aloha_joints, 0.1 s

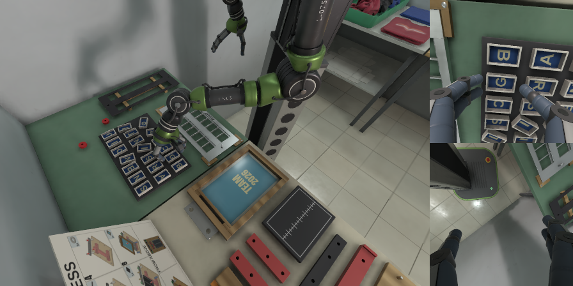R joints 2 -62 143 -1 -109 -2, 80 -221 1037, 22 0 -98, 98 0 22, 126, tips 0 -75 146, 12 74 147, -12 74 147. L joints -9 -17 99 -29 -52 -131, 398 214 892, 0 0 -100, 88 47 0, 59, tips 0 39 146, 12 -38 146, -12 -38 146. Torso joints 827. Base. Camera 336 647 1534, -14 -57 -81, -98 19 4
[-0.156, -0.299, 1.732, -0.513, -0.911, -2.283, 0.47, 0.000, 0.039, 0.146, 0.012, -0.038, 0.146, -0.012, -0.038, 0.146, 0.029, -1.077, 2.501, -0.014, -1.903, -0.030, 1.00, 0.000, -0.075, 0.146, 0.012, 0.074, 0.147, -0.012, 0.074, 0.147, 0.827, 0.000, 0.000, 0.000]

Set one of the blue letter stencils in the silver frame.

[-0.158, -0.298, 1.723, -0.518, -0.905, -2.277, 0.47, 0.000, 0.039, 0.145, 0.012, -0.038, 0.146, -0.012, -0.038, 0.146, 0.029, -1.078, 2.501, -0.014, -1.902, -0.030, 1.00, 0.000, -0.075, 0.146, 0.012, 0.074, 0.147, -0.012, 0.074, 0.147, 0.827, 0.000, 0.000, 0.000]
